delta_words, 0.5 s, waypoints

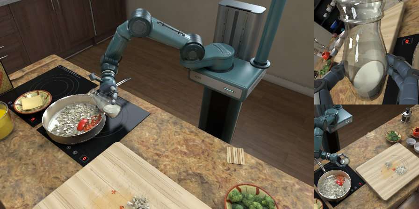R -199 660 746, 7 28 -96, -77 63 13, 53, tips 0 -35 122, 10 32 123, -10 33 123. Camera 816, 0 66 75, 100 0 0

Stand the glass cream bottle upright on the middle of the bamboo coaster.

R right 101 up 4 near 25 tipnear 11 ccw 31 tipleft 12 close 15t500526494i500476494m500476495
